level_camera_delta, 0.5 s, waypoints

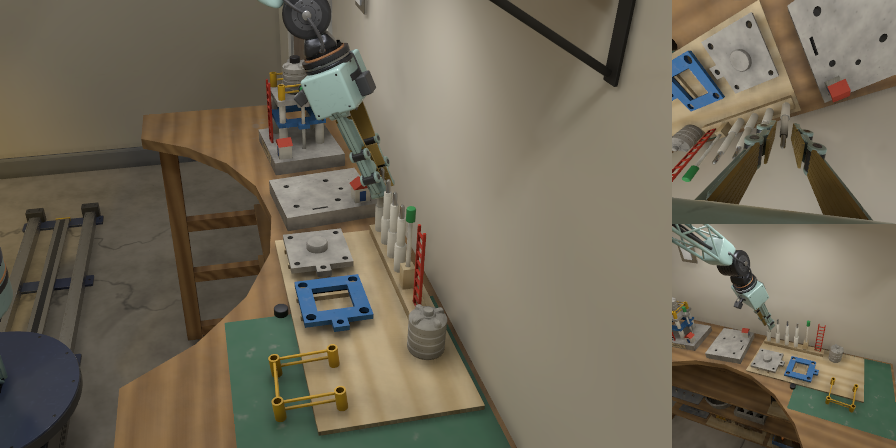R 79 636 1186, 39 91 -13, 31 0 95, 31. Camera 772, 0 53 85, 100 1 0

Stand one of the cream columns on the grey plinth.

R503507500500500499470
